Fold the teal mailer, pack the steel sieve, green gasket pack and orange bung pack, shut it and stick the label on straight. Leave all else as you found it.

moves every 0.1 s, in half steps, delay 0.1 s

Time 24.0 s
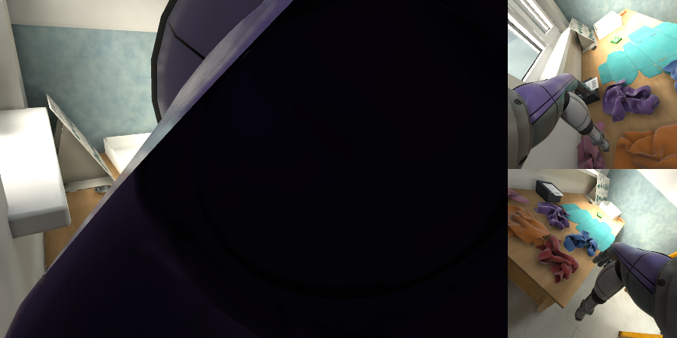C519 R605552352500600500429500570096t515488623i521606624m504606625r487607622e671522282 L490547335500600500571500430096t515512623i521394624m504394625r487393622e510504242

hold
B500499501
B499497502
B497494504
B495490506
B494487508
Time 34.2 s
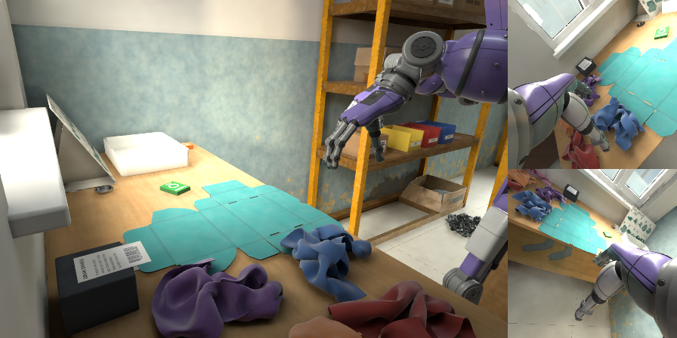C519 R590552516500600500404500472096t515488623i521606624m504606625r487607622e682522542 L550547407500600500596500528096t515512623i521394624m504394625r487393622e640504381

B508463513
B508461513
B508460513
B508460514
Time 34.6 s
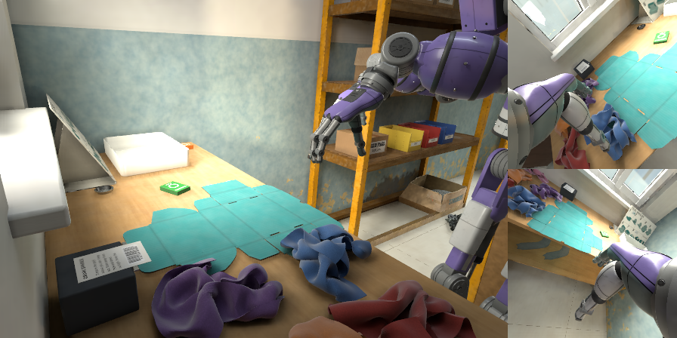C519 R579552527500600500405500468096t515488623i521606624m504606625r487607622e670522556 L543547416500600500595500532096t515512623i521394624m504394625r487393622e634504393

B508459514
B508460514
B508459514
B508460514
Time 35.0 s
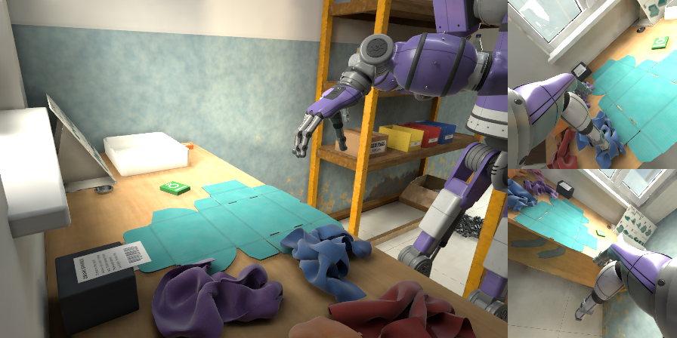C519 R568552538500600500407500464096t515488623i521606624m504606625r487607622e657522571 L536547426500600500593500536096t515512623i521394624m504394625r487393622e628504407

B508459514
B508459514
B508459514
B508459514
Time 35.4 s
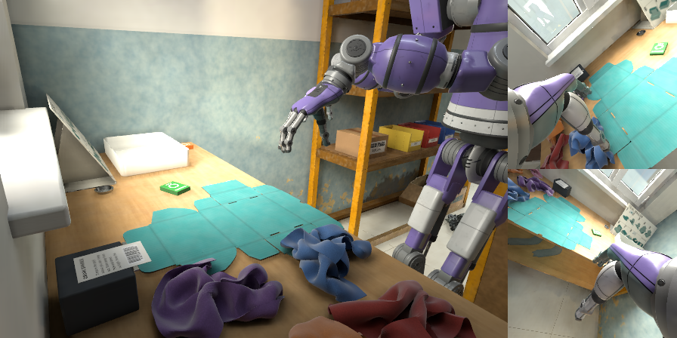C519 R555552549500600500408500460096t515488623i521606624m504606625r487607622e643522585 L529547435500600500592500540096t515512623i521394624m504394625r487393622e621504420

B508460514
B508461513
B508461513
B507461513
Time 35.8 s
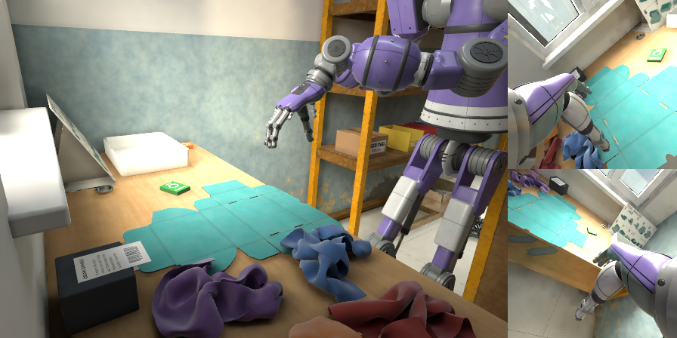C519 R543552559500600500410500457096t515488623i521606624m504606625r487607622e629522599 L521547444500600500590500544096t515512623i521394624m504394625r487393622e614504433

B507463513
B507464512
B507465512
B507466512
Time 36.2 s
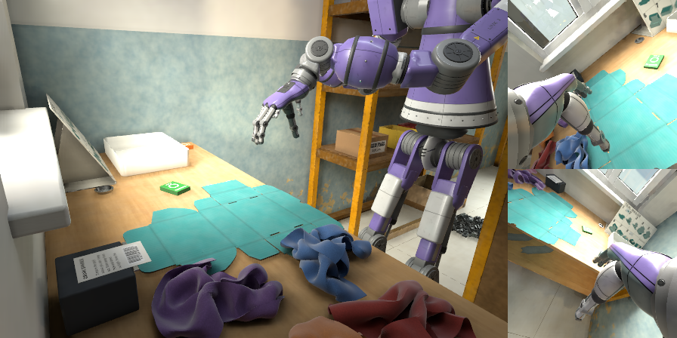C519 R531552568500600500412500453096t515488623i521606624m504606625r487607622e616522610 L513547452500600500588500547096t515512623i521394624m504394625r487393622e607504444

B507467512
B506468511
B505470510
B505471510
